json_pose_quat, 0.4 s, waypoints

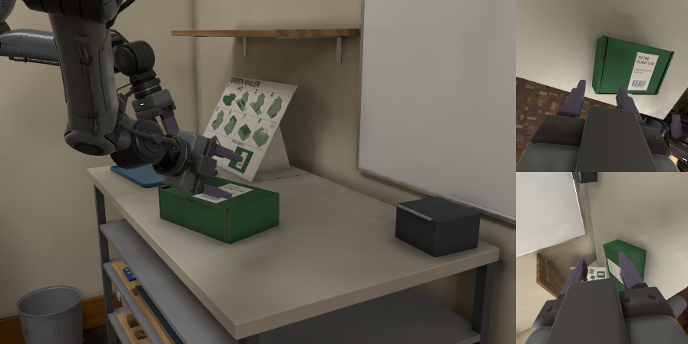R 193 -203 165, 89 15 -43, -42 -6 -91, 59. L 240 108 165, 23 -22 -95, 11 -96 25, 58. Base. Camera -342 -995 422, 59 77 -25, 79 -61 -1
{"right": {"position": [0.193, -0.203, 0.165], "rotation": [0.410, -0.642, 0.548, -0.346], "gripper": 0.059}, "left": {"position": [0.240, 0.108, 0.165], "rotation": [0.117, 0.985, 0.068, 0.109], "gripper": 0.058}, "base": [0.000, 0.000, 0.000]}

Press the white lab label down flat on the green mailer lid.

{"right": {"position": [0.194, -0.210, 0.170], "rotation": [0.410, -0.641, 0.549, -0.347], "gripper": 0.060}, "left": {"position": [0.233, 0.166, 0.179], "rotation": [0.073, 0.986, 0.065, 0.135], "gripper": 0.060}}
